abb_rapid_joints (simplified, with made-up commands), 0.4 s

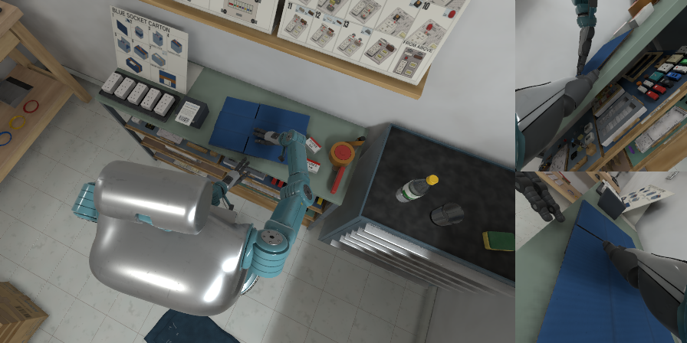R joints 47 13 -43 41 74 -53 -66, 551 -129 843, 1 2 -100, 43 90 3, 32, tips 56 104 74, 27 145 95, 5 157 97. L joints 5 10 -61 94 -37 -54 63, 347 -21 824, 26 -7 -96, -93 24 -26, 30, tips 55 -104 74, 27 -143 97, 4 -154 102. Torso joints 431. Base. Camera -14 -236 2072, 32 10 -94, 27 -96 -1
T_ROB_R: MoveAbsJ [46.9,13.0,-42.8,40.9,73.8,-52.7,-65.6], v10, fine, tool0;
T_ROB_R: g_MoveTo 32.3;
T_ROB_R: Set_thumb [56.1,103.6,73.9];
T_ROB_R: Set_index [26.8,144.5,95.3];
T_ROB_R: Set_middle [5.1,157.1,96.9];
T_ROB_L: MoveAbsJ [5.4,10.5,-60.9,94.2,-37.5,-54.2,62.8], v10, fine, tool0;
T_ROB_L: g_MoveTo 29.5;
T_ROB_L: Set_thumb [55.3,-103.8,74.2];
T_ROB_L: Set_index [26.5,-143.2,97.1];
T_ROB_L: Set_middle [3.9,-153.5,102.1];
Set_torso [430.8];
Set_base [0.0,0.0,0.0];

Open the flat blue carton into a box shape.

T_ROB_R: MoveAbsJ [48.4,10.4,-43.0,34.6,73.7,-52.0,-68.3], v80, fine, tool0;
T_ROB_R: g_MoveTo 17.6;
T_ROB_R: Set_thumb [56.1,103.6,73.8];
T_ROB_R: Set_index [26.8,142.5,98.3];
T_ROB_R: Set_middle [2.9,151.0,105.0];
T_ROB_L: MoveAbsJ [6.2,9.9,-60.5,91.7,-37.4,-52.6,63.6], v30, fine, tool0;
Set_base [0.0,0.1,0.0];
